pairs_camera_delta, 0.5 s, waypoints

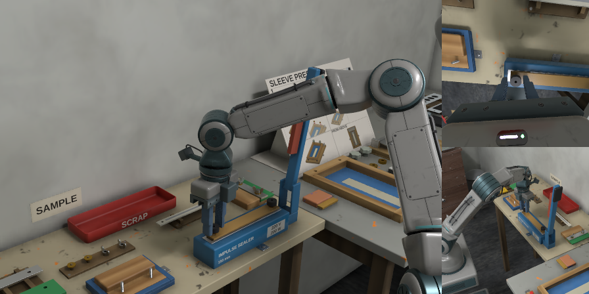R -16 171 1211, -3 91 41, 59 -31 75, 33. Camera 727, 3 -92 -40

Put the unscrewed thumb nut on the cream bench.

position x=+0 y=+3 z=+0 rotation rx=-1.5 ry=+52.2 rz=+23.3
